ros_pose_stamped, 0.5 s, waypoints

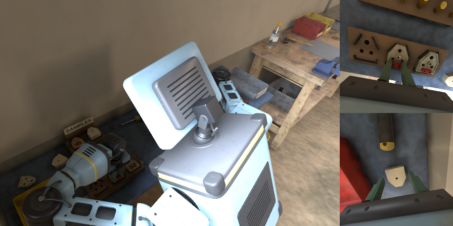R 571 -360 42, 0 0 -100, 98 -19 0, 64. L 402 140 57, 1 0 -100, -19 -98 0, 25. Base. Camera -72 498 973, 40 -61 -68, -79 -61 7
right_pose: {position: {x: 0.5705, y: -0.3603, z: 0.0417}, orientation: {x: -0.772, y: -0.636, z: 0.000, w: 0.001}}
right_gripper: {position: 0.0644}
left_pose: {position: {x: 0.4021, y: 0.1403, z: 0.0571}, orientation: {x: -0.995, y: 0.096, z: -0.003, w: 0.002}}
left_gripper: {position: 0.0253}
base: {forward: 0.0000, left: 0.0000, turn_left: 0.000}

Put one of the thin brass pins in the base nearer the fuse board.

left_pose: {position: {x: 0.4021, y: 0.1403, z: 0.0631}, orientation: {x: -0.995, y: 0.096, z: -0.003, w: 0.002}}
left_gripper: {position: 0.0403}
